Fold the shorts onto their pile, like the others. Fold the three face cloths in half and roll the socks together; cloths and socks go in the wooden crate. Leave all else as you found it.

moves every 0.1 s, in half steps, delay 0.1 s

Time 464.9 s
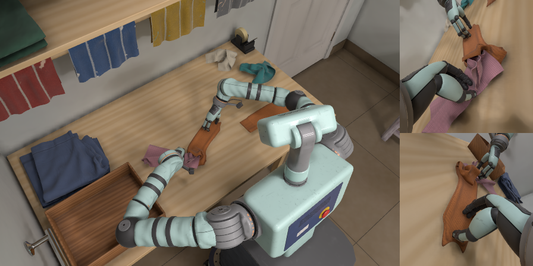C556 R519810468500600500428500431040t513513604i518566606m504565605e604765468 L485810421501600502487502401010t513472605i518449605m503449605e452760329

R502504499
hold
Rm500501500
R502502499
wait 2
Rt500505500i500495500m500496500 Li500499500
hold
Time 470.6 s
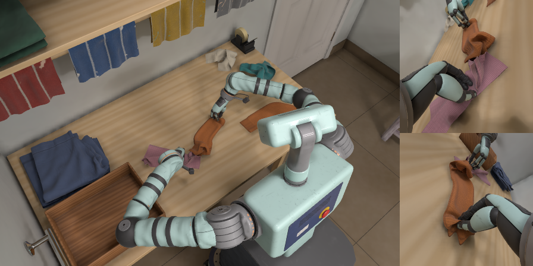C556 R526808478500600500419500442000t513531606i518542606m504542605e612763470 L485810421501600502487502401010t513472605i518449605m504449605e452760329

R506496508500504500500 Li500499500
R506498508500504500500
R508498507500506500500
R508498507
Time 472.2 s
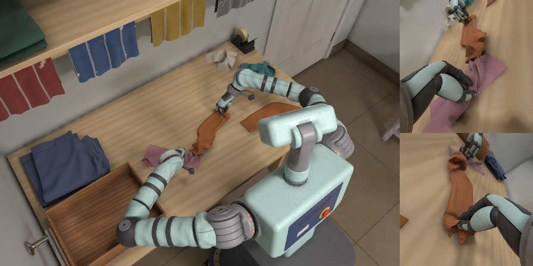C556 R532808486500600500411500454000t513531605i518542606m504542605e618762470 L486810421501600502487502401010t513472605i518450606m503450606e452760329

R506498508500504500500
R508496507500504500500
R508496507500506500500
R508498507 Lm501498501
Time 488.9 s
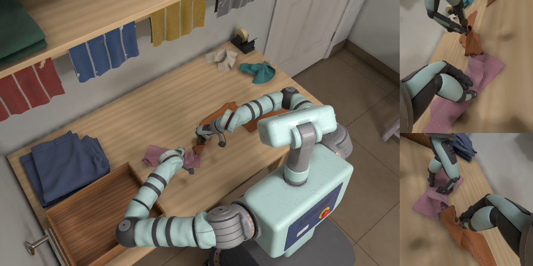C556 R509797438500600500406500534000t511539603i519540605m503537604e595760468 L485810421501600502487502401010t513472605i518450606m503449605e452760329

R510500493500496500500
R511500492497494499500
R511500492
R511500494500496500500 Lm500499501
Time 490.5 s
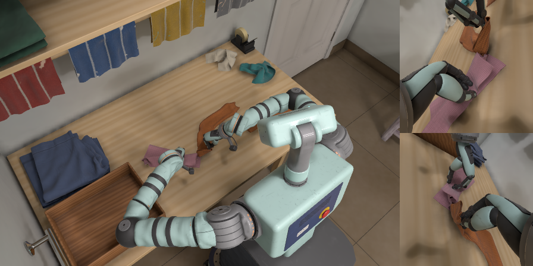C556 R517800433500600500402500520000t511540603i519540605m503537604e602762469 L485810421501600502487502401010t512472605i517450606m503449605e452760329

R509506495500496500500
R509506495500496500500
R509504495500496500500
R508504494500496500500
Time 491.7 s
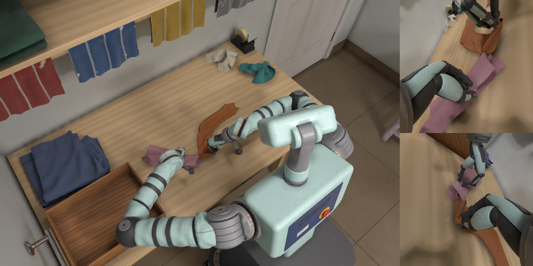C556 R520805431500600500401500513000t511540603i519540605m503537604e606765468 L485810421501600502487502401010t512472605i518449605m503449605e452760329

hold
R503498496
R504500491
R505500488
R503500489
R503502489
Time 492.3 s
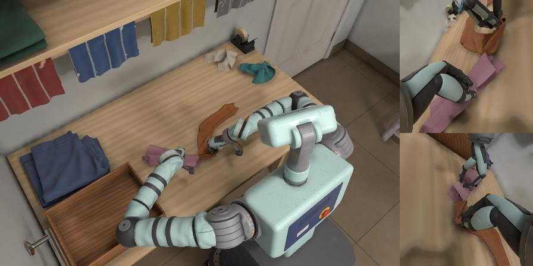C556 R521805429500600500401500513000t511540603i519540605m503537604e606766468 L486810421501600502487502401010t512472605i518449605m503449605e452760329

R503502489
R505502488
R505502488
R503502489
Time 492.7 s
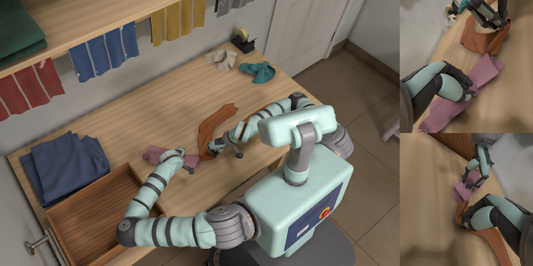C556 R521806427500600500401500513000t511540603i519540605m503537604e605767467 L486810421501600502487502401010t512472605i518449605m504449605e452760329

R503502489
R503502489
R503502489
R503504489
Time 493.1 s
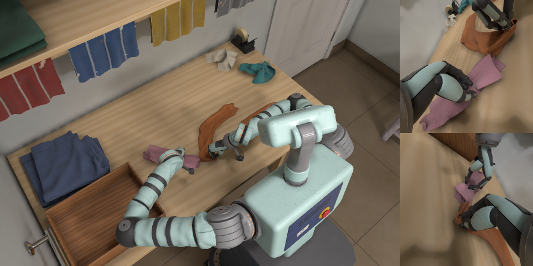C556 R522807425500600500401500513000t511540603i519540605m503537604e605768467 L486810421501600502487502401010t512472605i518449605m504449605e452760329

R503504489
R502504490
R502504490
R503502492
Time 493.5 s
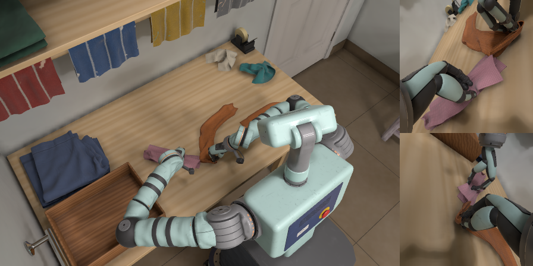C556 R522809423500600500401500513000t511540603i519540605m503537604e604770466 L486810421501600502487502401010t512472605i518449605m504449605e452760329

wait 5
Li501499500
Rt505525485i496480488m501493495
Rt503508495i498496497m500504499
Rt502487501i500511500m500519503 Li500499500
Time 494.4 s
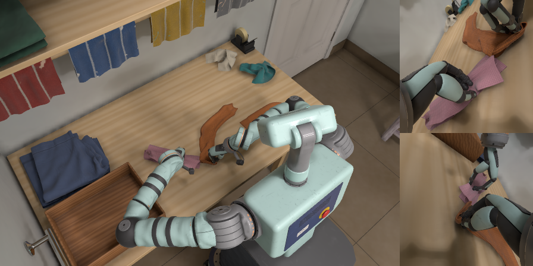C556 R522809422500600500401500513000t511540603i519541605m503537604e603770465 L485810421501600502487502401010t512472605i518450605m504449605e452760329

Rt502479502i500517501m499519501
Rt502475503i499517500m500515502
Rt501484501i498513499m500509500
Rt500495500i499504499 Lm499499501
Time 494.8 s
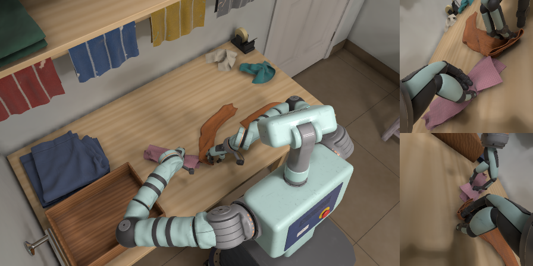C556 R522809422500600500401500513019t513524604i519556606m503554605e604770465 L485810421501600502487502401010t512472605i518449605m504449605e452760329

Rt500501500i500499500 Li499499501
R502496499
R502492499
hold
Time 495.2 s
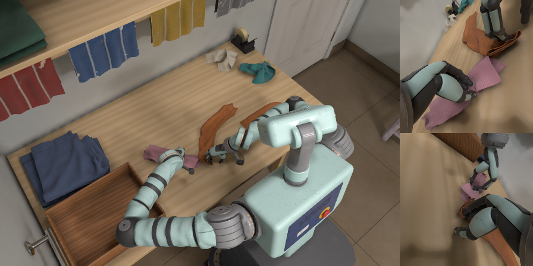C556 R522809422500600500401500513027t513519604i518560605m503559605e604770465 L485810421501600502487502401010t512472605i517449605m503449605e452760329

Lm500499500
R500496500
Lm501499500
hold
R504490500501500502500 Li501499500
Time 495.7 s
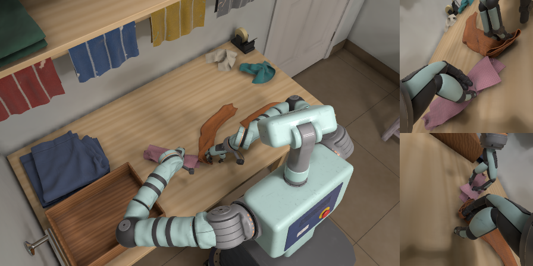C556 R522808422500600500401500513026t513520604i518559605m503559605e603770465 L485810421501600502487502401010t512472605i517449606m503449605e452760329

R507474501 Lm500499501
R513460504
R518452509500502500500
R521450514500504500500
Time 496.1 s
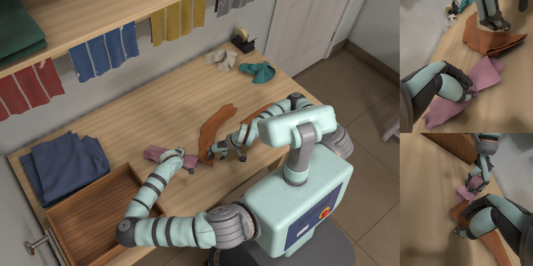C556 R524802423499600500401499513026t513520604i518559605m503559605e604767467 L485810421501600502487502401010t512472605i518449605m504449605e452760329

R522452520502506499500
R521458523500506500500
R521464523500504500500
R515474517500504500500
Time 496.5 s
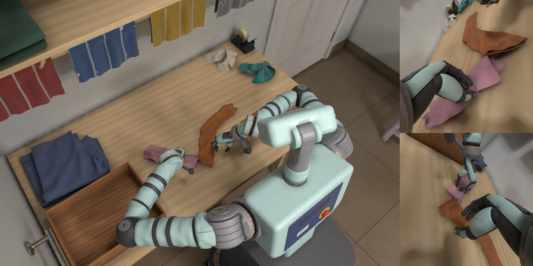C556 R528793427499600500402499518026t513520604i518559605m503559605e608759471 L485810421501600502487502401010t512472605i518449605m504449605e452760329

R508488507
Li499500500
hold
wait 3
L501486497t501502500i500497500m500496501
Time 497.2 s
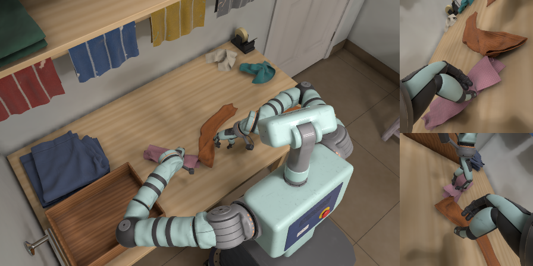C556 R530791429499600500402499519026t513520604i518559605m503559605e610756472 L485810421501600502487502401010t512472605i517449605m504449605e452760329

L499470494t501508500i500490500m499490501
L500458491t500510500i501489500m500489500
L497450490499500503500i501493500m500493499
L493448486t500504500m500498499
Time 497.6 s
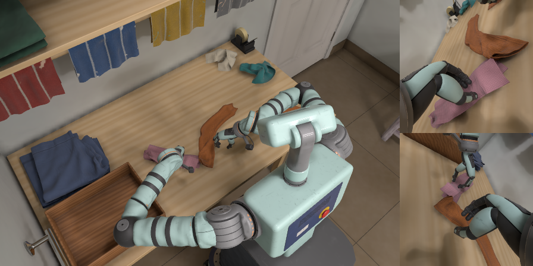C556 R530791429499600500402499519026t513520604i518559605m503559605e610756472 L485805420501600502487502401024t513478605i517442605m503441606e451757329

L488450481498500501500
L484454477497500499500
L481456476
L481462476
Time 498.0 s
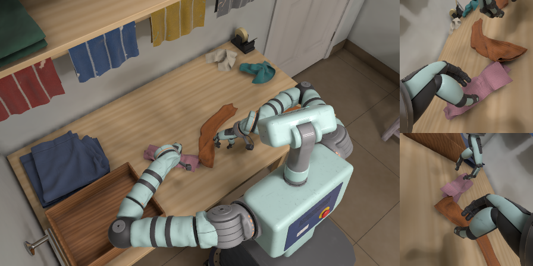C556 R530791429499600500402499519026t513520604i518559605m503559605e610756472 L482794416499600501487501401030t513482605i518439605m503439605e449748325

L483472480
L492484489
hold
L502496499498500501500
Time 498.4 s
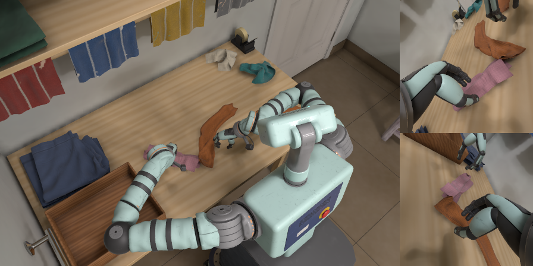C556 R530791429499600500402499519026t513520604i518559605m503559605e610756472 L478789412500600501487500401030t513482605i518439605m503439605e449742320

hold
hold
R515498515t500497500i500502500m500503500 L511498508500502500500t500502500i500498500m500498500
R528498533t500494500i500506500m500506500 L519498519500506500500t500504500i500496500m500496500
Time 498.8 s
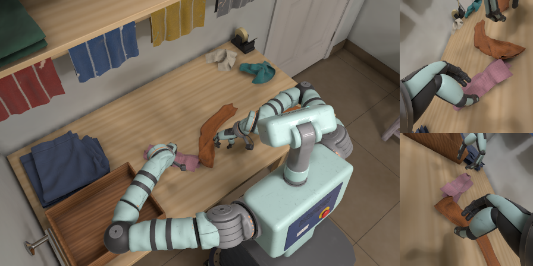C556 R530791429499600500402499519026t513520604i518559605m503559605e610756472 L478789412499600500487500401030t513482605i518439605m503439605e449742320

R537498544500502500500 L526496525500508500500
R541498548 L529496525500508500500
R544498549500502500500 L532496526500508500500
R546498550 L535496529500508500500
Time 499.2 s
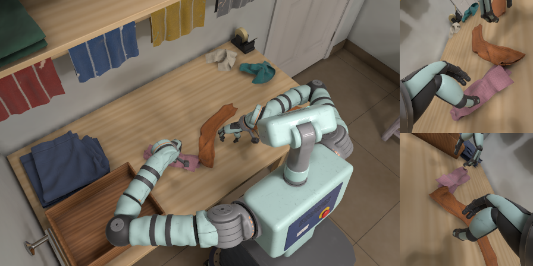C556 R537791438499600500402499520037t513515604i518565605m503564605e623754473 L483788417500600500481500402037t513485605i518435605m503435605e449745327

R552498552501502497500 L537496532502510499500
R556500555499504498500 L541496535502510499500
R559500557500504500500 L546496537500510500500
R565500559 L550496539500512500500
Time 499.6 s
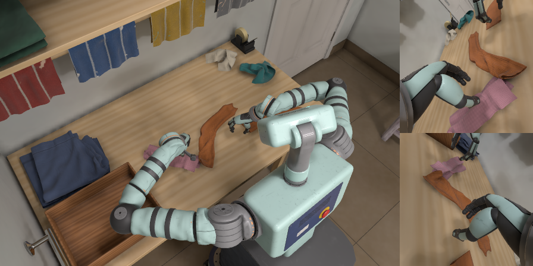C556 R548791450500600500402500522038t513514604i518565605m503565605e641748470 L491788424500600500475500403038t513486605i518435605m503435605e450748337

R568500557500502500500 L553498540502512499500
R568500557500504500500 L555498541503512501500
R573500557501504497500 L559496544501514502500
R575500558501504497500 L562498545500516500500
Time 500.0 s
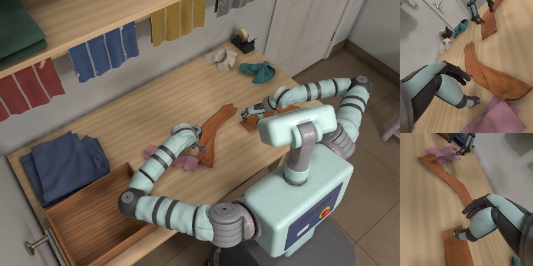C556 R563792463499600500403499524038t513514604i518565605m503565605e659737463 L503788434500600500466500406038t513486605i518435605m503435605e453750351

R580500558500506500500 L565498547502518499500
R585500555500506500500 L569500550502520499500
R588502551500506500500 L573502550502520499500
R589502549500506500500 L577504548502520499500
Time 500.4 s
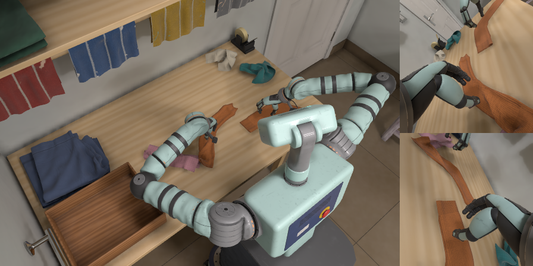C556 R581792476500600500404500528038t513514604i518565605m503565605e669721453 L518789445500600500453500412038t513486605i518435605m503435605e461752367

R587500545502506499500 L577504548502520499500
R584502540501506497500 L575504549502518499500
R580502533501504497500 L571506544502518499500
R574502525500504500500 L566508540503518501500
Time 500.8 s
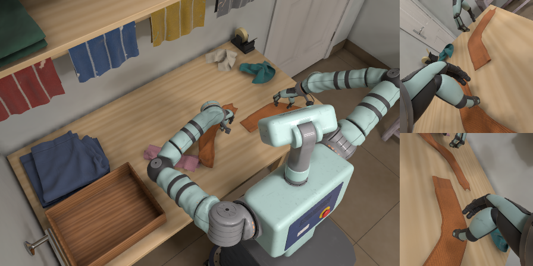C556 R600794487500600500406500533038t513514604i518565605m503565605e672709445 L535790456500600499440500420038t513486605i518435605m503435605e474753382

R567504517500504500500 L562510537503516501500
R565508507 L556512534502514499500
R565512495502502499500 L550516530502512499500
R565514486 L545520526502510499500
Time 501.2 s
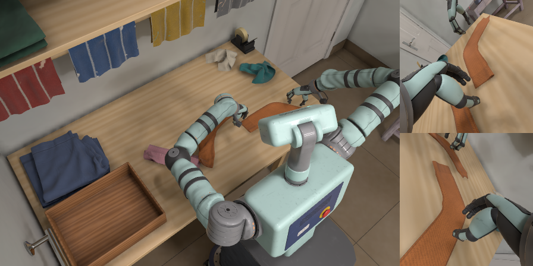C556 R616796492500600500406500535038t513514604i518565605m503565605e673706441 L549793465500600499430500428038t513486605i518435605m503435605e488754392

R563514478499502498500 L542522521502508499500
R559516474499502498500 L540522520502508499500
R554518474500502500500 L534522518500508500500
R545516474 L529520512501506502500
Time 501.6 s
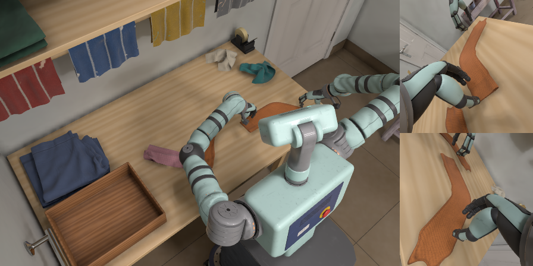C556 R630799488500600500407500537038t513514604i518565605m503565605e678706434 L559799471500600500425500434038t513486605i518435605m503435605e500757397

R527508483499502498500 L516510505503504501500
hold
hold
hold
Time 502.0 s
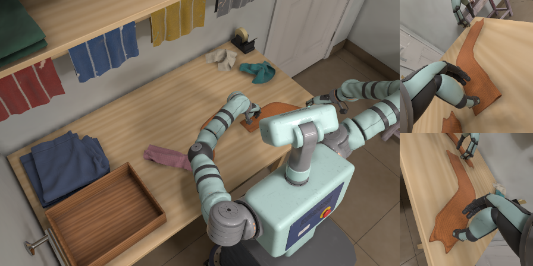C556 R636802485500600500408500538038t513514604i518565605m503565605e681708430 L563802473500600500423500436038t513486605i518435605m503435605e505758398

L501496497
hold
R500496496
hold
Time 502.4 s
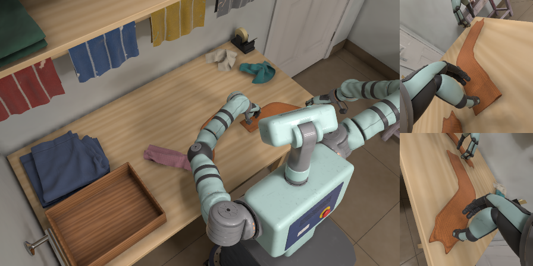C556 R636802485500600500408500538038t513514604i518565605m503565605e681708430 L563802473500600500423500436038t513486605i518435605m503435605e505758398

R498496496
hold
hold
R498508496 L501508497
R495520496e504522512 L502520499e508496503
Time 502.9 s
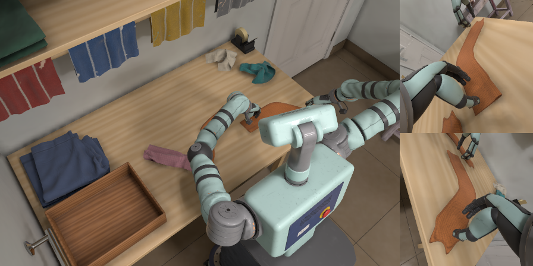C556 R636802485500600500408500538038t513514604i518565605m503565605e681708430 L563802473500600500423500436038t513486605i518435605m503435605e505758398

R495526498e505528513 L502526499e507490505
R496524497e499522516 L501522497e507494505
R498512496 L501512497e506498503
R498500496
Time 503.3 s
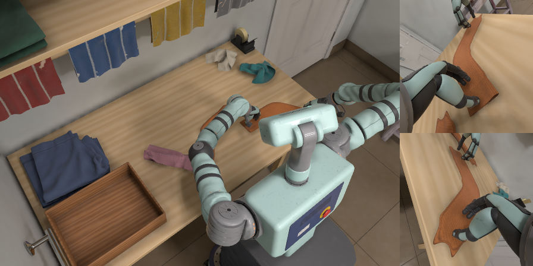C556 R635808485500600500408500538038t513514604i518565605m503565605e682713432 L564808474500600500423500436038t513486605i518435605m503435605e506757398

hold
L500496496
hold
hold
L498498496
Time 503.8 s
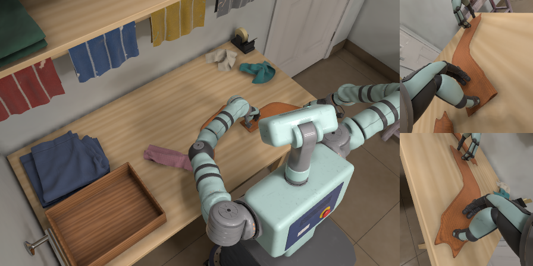C556 R635809485500600500408500538038t513514604i518565605m503565605e682713432 L564808474500600500423500436038t513486605i518435605m503435605e506756399

L497498495
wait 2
L500496496
hold
R499500498 L500500496
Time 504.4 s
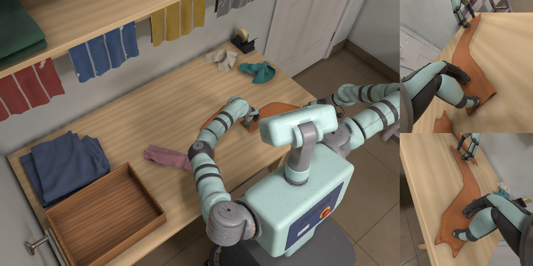C556 R635809485500600500408500538038t513514604i518565605m503565605e682713432 L563809473500600500423500436038t513486605i518435605m503435605e506757398

R499506498 L498506496
R501506497 L499508498
R499502498 L501506497
R498502496
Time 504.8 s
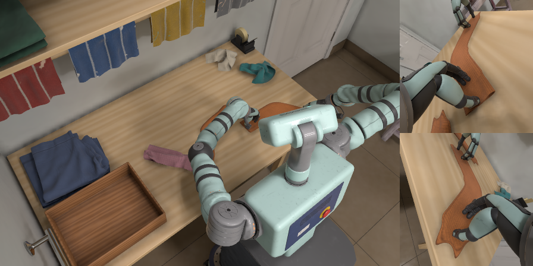C556 R635810485500600500408500538038t513514604i518565605m503565605e682714433 L563810473500600500423500436038t513486605i518435605m503435605e506758398

Rm501500500
R501502497 Li499500500
hold
R501500497498500501500t499500500 L501502497m501500500
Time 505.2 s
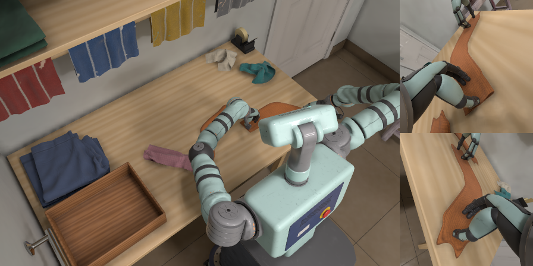C556 R635811485500600500408500538038t513514604i518565605m503564605e681714434 L563810473500600500423500436038t512486604i518435605m503435605e506758398

Ri499500500
Ri499499500
Rm500501500 Lt501500500
Lm500500501
hold
Li501500500
Lt501495500i500505500m500505500
Ri501500501m500501501 L501500497
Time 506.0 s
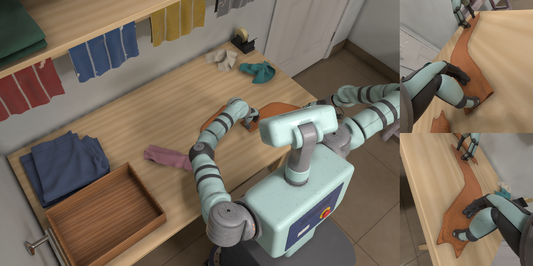C556 R635811485500600500408500538038t513514604i517565605m504565605e681714434 L563810473500600500423500436038t512486604i517436605m504435605e506758398

Li500505500m500505500
Rt499499500 Lt500496500i500505500m500505500
Lt500496500i500505500m500505500
Lt500496500i500505500m500505500
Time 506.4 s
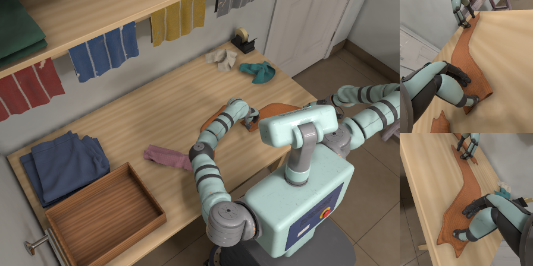C556 R635810485499600500408499538038t512514604i518564606m504565605e682714434 L563810473500600500423500436029t513482604i518441605m504441605e506758398

Ri500500499m499501500 Lt500495500i500505500m500505500
Lt500495500i500505500m500505500
Lt500495500i500505500m500505500
Rt500500501 Lt500495500i500506500m500505500
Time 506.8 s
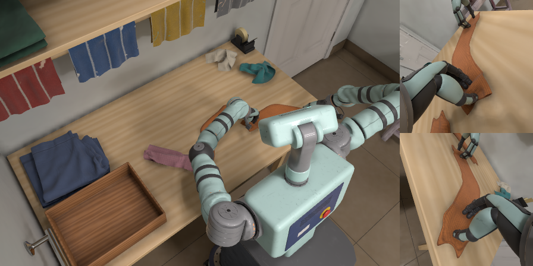C556 R635810485499600500408499538038t512514604i518565605m503565605e682714434 L563810473500600500423500436019t512478605i518446605m504447605e506758398

Lt500494500i500506500m500505500
Rt501500500m500501501 Lt500494500i500506500m500505500
L499502498t500494500i500507500m499506500
Lt500494500i500507499m499506500
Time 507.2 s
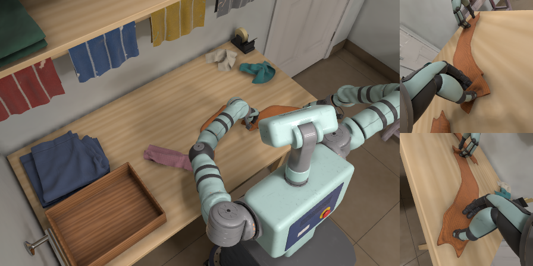C556 R635810485500600500408500538038t512514605i518565605m503565605e681714434 L563810473500600500423500436008t512473605i518452606m504452606e506758398

Rt501499500 Lt500493499i500507498m500506499
Lt500492499i500506498m500506499
Lt501490497i499507498m501503499
Rm501501500 L500500496t503477491i498515494m501507496
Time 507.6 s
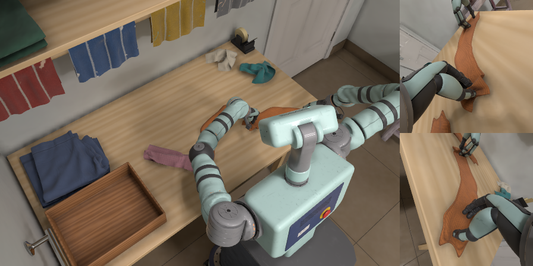C556 R635810485500600500408500538038t513514604i518565605m503565605e681714434 L563810473500600500423500436000t512470606i518457606m503458606e506758398

Ri500499501 Lt505465482i497523488m501512493
L499502498t505463479i497525486m501513492
hold
Rm500500501
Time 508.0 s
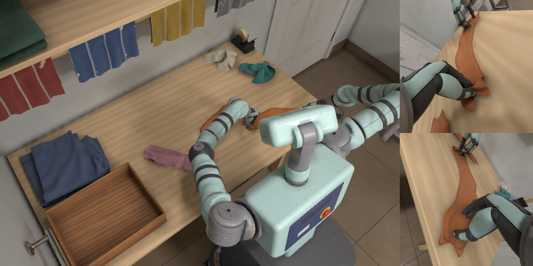C556 R635810485500600500408500538038t513514605i518564606m504565605e682714434 L563810473500600500423500436000t512469605i518458605m504459605e506758398

hold
hold
Rt500505500i500493500m499495500
Rm499494500
Rt500505500i500492499
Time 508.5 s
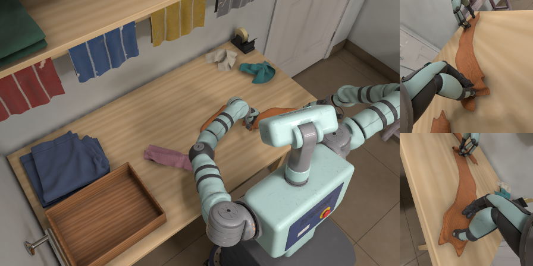C556 R635810485499600500408499538035t513515605i518562606m503563606e682714434 L563810473500600500423500436000t512469605i518458605m503460605e506758398

Rt500505500i500492499m500494500
Ri500492500m500494500
Rt500505500i500494500m500494500
Rt500505500i500493500m500494500
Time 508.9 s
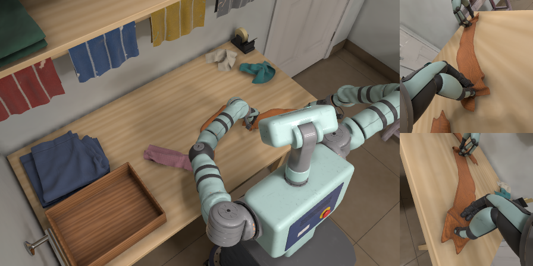C556 R635810485499600500408499538023t513520605i518555606m503557606e682714434 L563810473500600500423500436000t512469605i518458605m503460605e506758398

Rt500505500i500492500m500494500
Rt500505499i500492499m500494499
Rt500505500i500491499m500494499
Rt500505500i500491499m500494500
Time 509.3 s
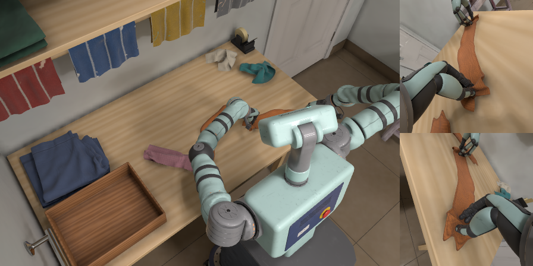C556 R635810485499600500408499538011t513525604i518548606m503551606e682714434 L563810473500600500423500436000t512469605i518458605m503460605e506758398

Rt500504500i499497499m500495500
Rt500505500m500495500
R501500497t500506500m500494500
Rt500506500m500494500
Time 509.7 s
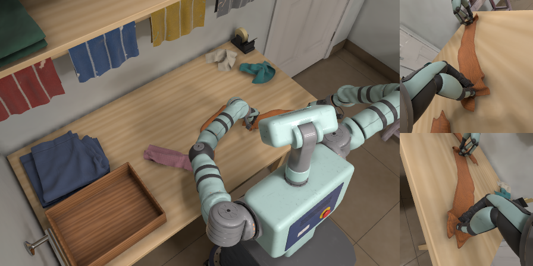C556 R635810485499600500408500538002t513529605i517542605m503546606e682714434 L563810473500600500423500436000t512469605i518458605m503460605e506758398

R501502497t500508499m500499499
Rt501516494i499488495m501494497
Rt503528487i498480490m501490495
Rt505536479i497473485m501487493
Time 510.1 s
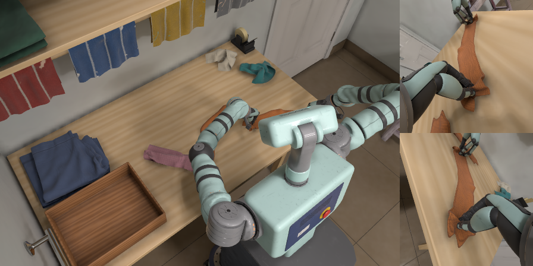C556 R635810485500600500408500538000t512531605i516542605m504542605e681714434 L563810473500600500423500436000t512469605i518458605m503460605e506758398

Ri498474485
hold
Ri496476486
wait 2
R499482498 L498482496
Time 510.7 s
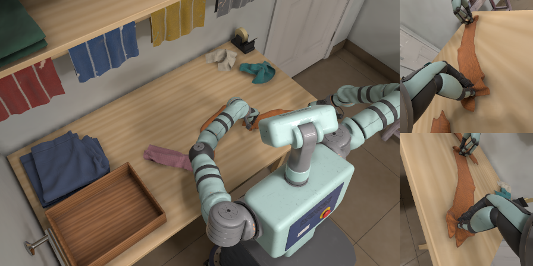C556 R635810485500600500408500538000t512533605i518540605m504540605e681714434 L563810473500600500423500436000t512469605i518458605m503460605e506758398

R496464500502498499500 L498466496
R491454500 L498456496
R490450498e508494480 L499452494500498500500
R487454500500498500500 L496456493500496500500
